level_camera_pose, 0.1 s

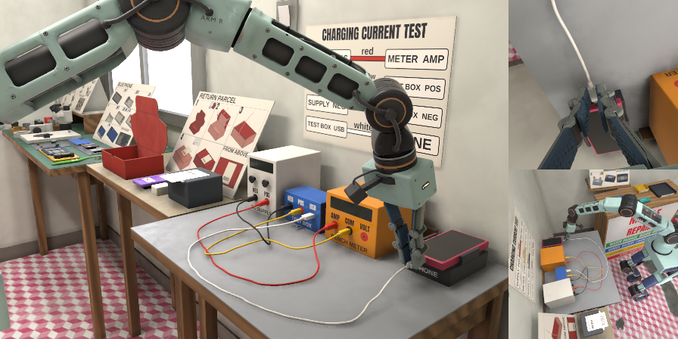R 271 341 717, 28 94 19, -60 1 80, 12. Base. Camera 1152, 0 25 97, 100 1 0
R568585429528594519440501580012 B500500500

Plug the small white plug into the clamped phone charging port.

R569585430528594519440501580007
